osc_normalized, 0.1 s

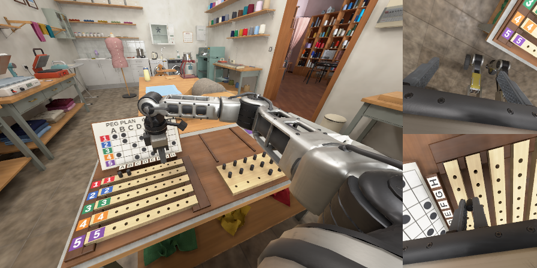R 497 -155 90, -1 0 -100, -97 26 1, 12. L 333 228 183, 0 0 -100, 0 -100 0, 110. Base. Head -36 33. Camera 112 -52 438, 68 -49 -55, -59 -81 0

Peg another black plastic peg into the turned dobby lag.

[0.057, 0.065, -0.034, 0.000, 0.000, 0.000, 1.00, 0.000, 0.000, 0.000, 0.000, 0.000, 0.000, -1.00, 0.000, 0.000, 0.000, 0.000, 0.000]
